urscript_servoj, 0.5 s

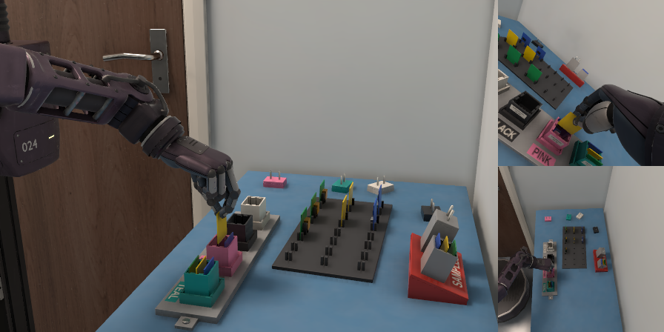R joints 116 48 -120 126 47 -62 92, 510 -125 102, 18 4 -98, 98 3 18, 0, tips 13 37 103, 19 45 105, 5 45 104, -9 36 47, -19 35 43. Torso joints 499. Base. Camera 772 -839 400, -28 91 -29, 96 29 -2
servoj([2.0252, 0.8328, -2.0969, 2.1993, 0.8254, -1.0905, 1.6124])
rq_move(255)
set_thumb([0.013, 0.037, 0.103])
set_index([0.019, 0.045, 0.105])
set_middle([0.005, 0.045, 0.104])
set_ring([-0.009, 0.036, 0.047])
set_little([-0.019, 0.035, 0.043])
set_torso([0.499])
set_base([0.000, 0.000, 0.0000])

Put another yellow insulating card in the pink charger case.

servoj([1.9598, 0.8256, -2.1320, 2.1941, 0.7297, -1.0671, 1.6702])
set_thumb([0.020, 0.074, 0.076])
set_index([0.015, 0.023, 0.092])
set_middle([0.004, 0.025, 0.091])
set_little([-0.018, 0.035, 0.042])
set_base([0.000, 0.000, 0.0002])
